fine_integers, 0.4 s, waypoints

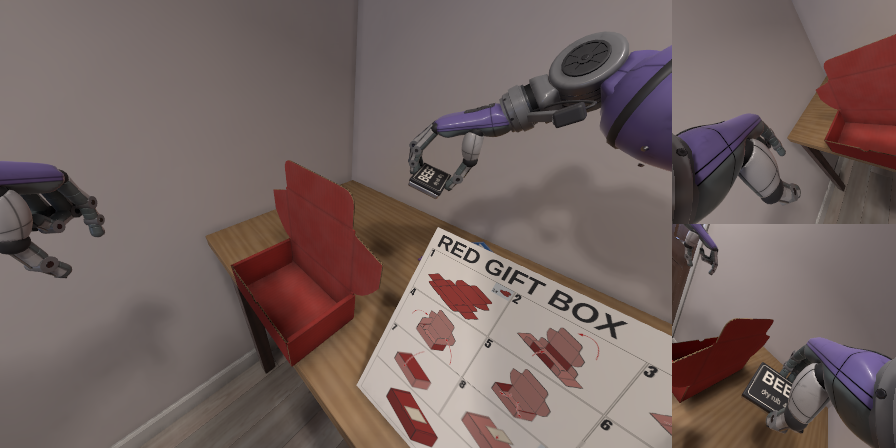R 629 -124 290, 12 25 -96, 42 87 27, 51, tips 15 11 124, 21 77 125, 4 77 125, -12 78 122. L 383 336 284, 14 2 -99, -97 -18 -14, 30, tips 15 -16 125, 15 -78 126, 6 -43 74, -10 -40 66. Base. Head 6 34. Camera 187 9 471, 82 8 -56, 10 -100 0
62894,-12392,28981,6783,29787,4155,5133,1509,1072,12439,2144,7679,12525,443,7732,12515,-1245,7763,12164,38293,33629,28357,-23258,19454,-1388,2961,1535,-1584,12453,1511,-7771,12553,604,-4318,7404,-995,-3985,6595,0,0,0,986,5999

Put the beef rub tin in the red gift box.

60732,1309,33753,5751,30201,3912,3623,1671,3972,11935,2090,6084,12221,466,6931,12317,-1257,7457,12145,38294,33631,28392,-23257,19459,-1405,2991,1515,-1532,12443,1487,-7785,12527,602,-4315,7397,-997,-4021,6542,-1,12,0,985,6004
